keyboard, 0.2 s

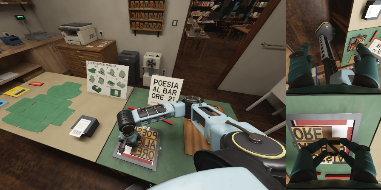R -67 560 200, 0 100 0, -97 0 26, 29, tips 19 -21 131, 19 24 131, -19 23 131, -19 -22 131. L -473 305 -89, 36 92 16, 28 -27 92, 112, tips 19 66 131, 19 -66 131, -19 -66 131, -19 66 131. Base. Camera 654, 0 70 72, 100 0 0

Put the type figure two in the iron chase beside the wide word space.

R> a17 f12 s7 x15
